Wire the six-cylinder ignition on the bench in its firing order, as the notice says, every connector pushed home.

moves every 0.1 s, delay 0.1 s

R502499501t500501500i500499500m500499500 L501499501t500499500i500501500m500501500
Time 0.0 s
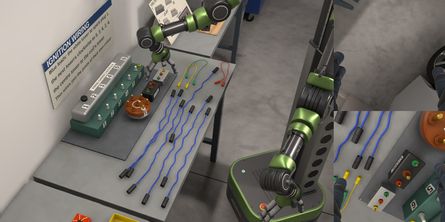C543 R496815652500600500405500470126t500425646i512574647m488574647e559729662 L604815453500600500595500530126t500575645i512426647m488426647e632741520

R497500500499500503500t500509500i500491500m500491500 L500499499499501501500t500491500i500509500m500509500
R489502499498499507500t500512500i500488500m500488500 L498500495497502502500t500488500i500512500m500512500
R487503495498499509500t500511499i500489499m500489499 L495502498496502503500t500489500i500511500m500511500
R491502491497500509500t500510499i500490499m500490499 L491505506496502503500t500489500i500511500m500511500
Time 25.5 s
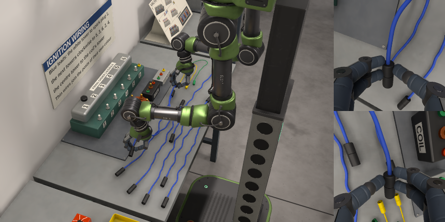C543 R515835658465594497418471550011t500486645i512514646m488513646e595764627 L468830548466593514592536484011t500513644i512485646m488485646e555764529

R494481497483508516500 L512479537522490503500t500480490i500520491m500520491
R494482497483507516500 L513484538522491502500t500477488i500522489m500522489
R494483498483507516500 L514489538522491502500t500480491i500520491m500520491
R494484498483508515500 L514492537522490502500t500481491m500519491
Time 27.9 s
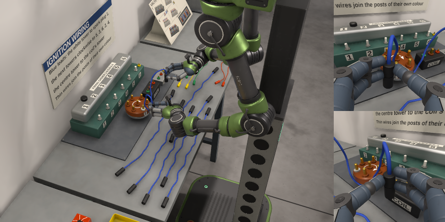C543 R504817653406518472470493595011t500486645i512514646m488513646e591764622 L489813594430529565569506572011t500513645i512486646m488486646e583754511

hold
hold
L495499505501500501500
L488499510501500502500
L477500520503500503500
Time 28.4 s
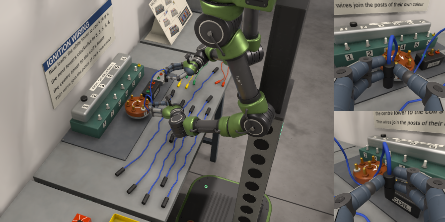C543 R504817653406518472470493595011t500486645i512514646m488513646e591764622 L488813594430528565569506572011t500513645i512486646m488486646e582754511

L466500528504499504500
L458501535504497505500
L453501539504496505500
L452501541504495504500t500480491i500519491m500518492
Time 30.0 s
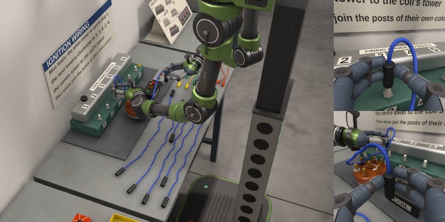C543 R504817653406518472470493595011t500486645i512514646m488513646e591764622 L443817631423516562563506577011t500513645i512486646m488486646e534764538

hold
L500500500
Ri500482492m500483493
hold
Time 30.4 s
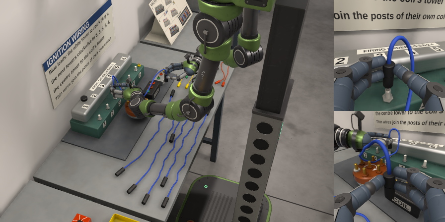C543 R504817653406518472470493595011t500486645i512514646m488513646e591764622 L441819633423516562563506577011t500513645i512486646m488486646e532764540

hold
L501504499499499499500
L502508499
L502510499499499499500
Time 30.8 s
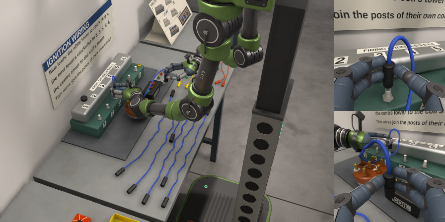C543 R504817653406518472470493595011t500486645i512514646m488513646e591764622 L441819633423517561563506578011t500513645i512486646m488486646e531764540

L502509499499500499500
L501508499
L501507499
L501507499
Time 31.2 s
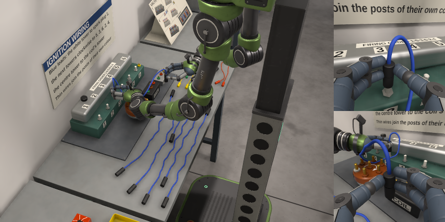C543 R504817653406518472470493595011t500486645i512514646m488513646e591764622 L441823633423519561563506578011t500513645i512486646m488486646e530763541

L501507499
L501509499
L501511499
L501513499t500479490i500520490m500519491
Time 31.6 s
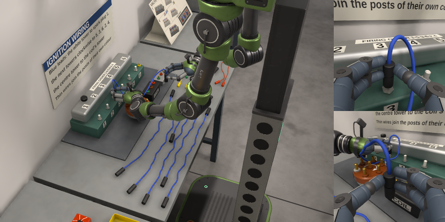C543 R504817653406518472470493595011t500486645i512514646m488513646e591764622 L441825633423518561563506578011t500513645i512486646m488486646e529763542

L501513499t500477488i500522489m500521490
L501513499t500474486i500524487m500523488
L501512499i500524488
Lm500523489
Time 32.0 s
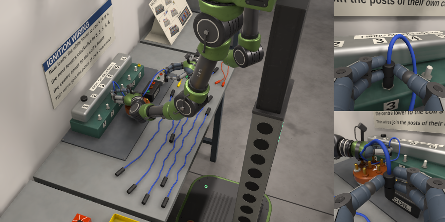C543 R504817653406518472470493595011t500486645i512514646m488513646e591764622 L441828633423518561563506578010t500513645i512486646m488486645e526762544

Lt500472484i500522490m500521491
L501507499
L501504499
L501501499
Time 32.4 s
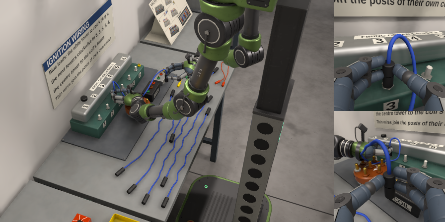C543 R504817653406517472470493595011t500486645i512514646m488513646e591764622 L441828633423517561563506578010t500513644i512485646m488486646e525762545

L501498499
L501497499
hold
hold
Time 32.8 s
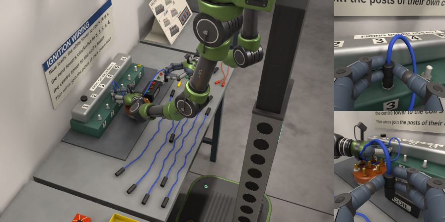C543 R504817653406518472470493595011t500486645i512514646m488513646e591764622 L441827633423519561563506578010t500513644i512486646m488486646e527763543

Lt500477488i500518492m500518492
Lt500480490i500516494m500515494
Lt500478488i500518492m500518492
Lt500488495i500509497m500509497
L500498499t500499500i500501500m500501500
Lt500501500i500499500m500499500
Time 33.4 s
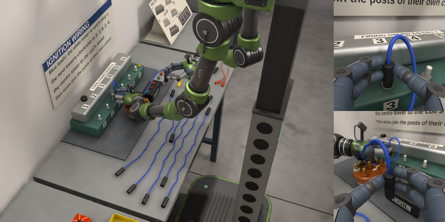C543 R504817653406518472470493595011t500486645i512514646m488513646e591764622 L441827633423519561563506578011t500513644i512485646m488485646e527763543

L500499499t500502500i500498500m500498500
Lt500503499i500497499m500496499
Lt500506500i500495500m500494500
Lt500508500m500496500
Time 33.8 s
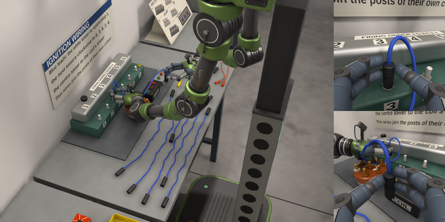C543 R504817653406518472470493595011t500486645i512514646m488513646e591764622 L441827633423519561563506578018t500517645i512483646m488482646e527763543

Lt500505501m500497501
Li500498500
hold
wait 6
L502496498
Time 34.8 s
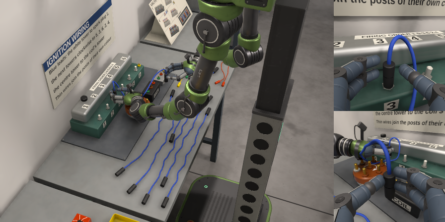C543 R504817653406518472470493595011t500486645i512514646m488513646e591764622 L441827633423519561563506578028t500523645i512478646m488478647e527763543

L504490497
R497498498501501501500 L506484495
R491495494501502503500 L508480494
R480490488502504507500 L513479490
